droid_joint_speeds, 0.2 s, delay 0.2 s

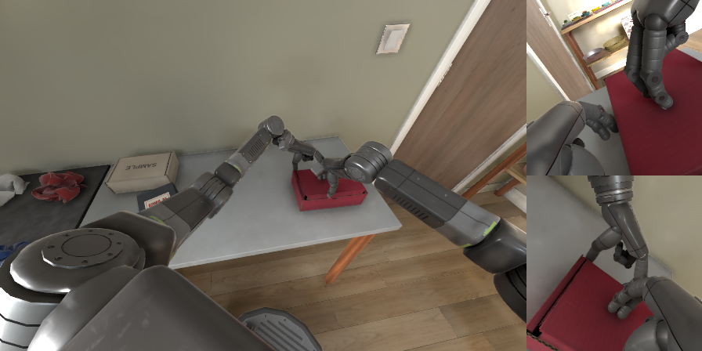R joints 75 11 -81 83 51 -63 38, 528 88 889, -1 0 -100, 80 60 -1, 59, tips 15 10 124, 23 84 126, 7 84 124, -10 41 60, -22 40 55. L joints 50 20 -20 56 71 -75 -43, 606 175 841, -9 -30 -95, -65 74 -17, 70, tips 15 -3 124, 25 -89 125, 7 -89 125, -10 -40 66, -22 -39 60. Torso joints 288. Base. Head 31 45. Camera 83 43 1378, 57 37 -74, 52 -85 -2

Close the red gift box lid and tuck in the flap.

[-0.01, 0.00, 0.00, 0.00, -0.01, 0.01, 0.00, 0.47, -0.001, -0.050, 0.006, 0.000, 0.018, 0.004, 0.000, 0.023, 0.006, -0.001, -0.006, 0.029, 0.003, -0.005, 0.023, 0.10, -0.01, 0.00, -0.15, 0.01, -0.02, -0.07, 0.27, 0.000, 0.000, 0.000, -0.007, -0.001, 0.000, 0.000, 0.000, 0.000, 0.000, 0.000, 0.000, 0.000, 0.000, 0.000, 0.000, 0.000, 0.000, 0.00, 0.00, 0.00]
